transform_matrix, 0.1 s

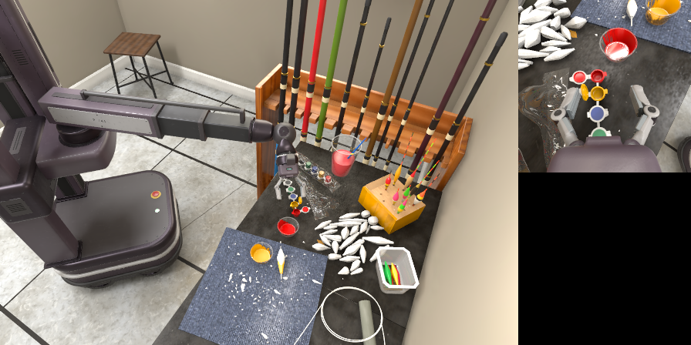R 680 -485 44, -12 -82 -56, -99 15 0, 61. Camera 428 -1068 841, 17 65 -74, 97 -26 -1
matrix: -0.079 -0.989 -0.124 0.680 -0.558 0.147 -0.817 -0.485 0.826 0.004 -0.563 0.044; gripper: 0.061

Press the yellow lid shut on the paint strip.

matrix: -0.077 -0.989 -0.125 0.677 -0.551 0.147 -0.822 -0.485 0.831 0.005 -0.556 0.046; gripper: 0.039
